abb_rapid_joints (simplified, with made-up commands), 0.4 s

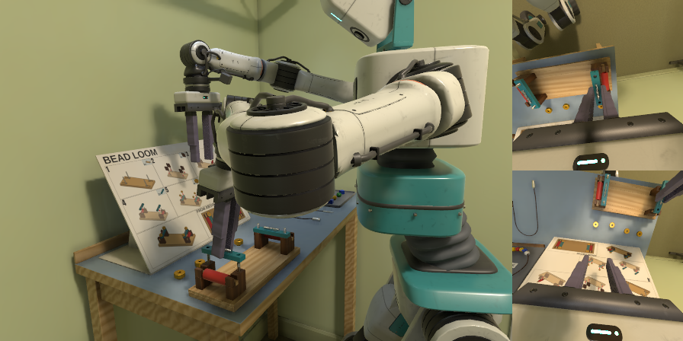R joints 108 8 -93 62 -74 98 -108, 530 -30 240, 0 0 -100, 30 96 0, 43. L joints 73 60 -74 131 75 -89 52, 391 210 97, 20 -6 -98, 30 95 0, 17. Torso joints 336. Base. Camera 165 774 358, 26 -95 -18, -97 -26 -4
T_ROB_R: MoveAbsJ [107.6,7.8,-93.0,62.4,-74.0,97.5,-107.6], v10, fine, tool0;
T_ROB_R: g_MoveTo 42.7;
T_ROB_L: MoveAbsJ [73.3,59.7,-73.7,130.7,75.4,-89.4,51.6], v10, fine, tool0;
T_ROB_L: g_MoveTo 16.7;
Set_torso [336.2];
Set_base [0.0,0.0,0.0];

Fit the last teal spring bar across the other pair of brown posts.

T_ROB_L: MoveAbsJ [72.6,59.8,-74.0,130.8,74.6,-88.9,51.7], v20, fine, tool0;
T_ROB_L: g_MoveTo 0.2;
Set_base [-0.1,0.0,0.0];
